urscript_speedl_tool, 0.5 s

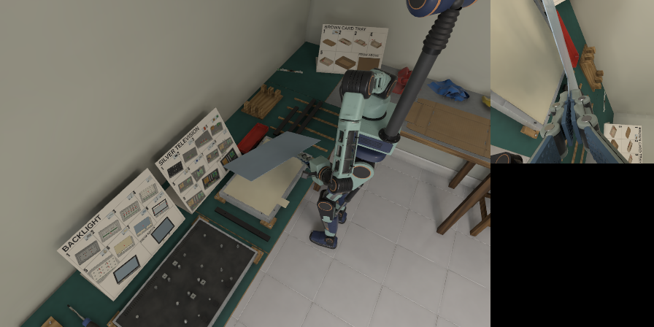R 252 1030 912, -34 43 84, -25 -90 36, 0. Base. Camera 1226, 0 76 65, 100 0 0

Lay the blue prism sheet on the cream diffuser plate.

speedl(in_tool([-0.017, -0.196, 0.053, -0.71, 0.57, -0.02]), a=5)
rq_move(255)
set_base([0.000, 0.000, 0.000])
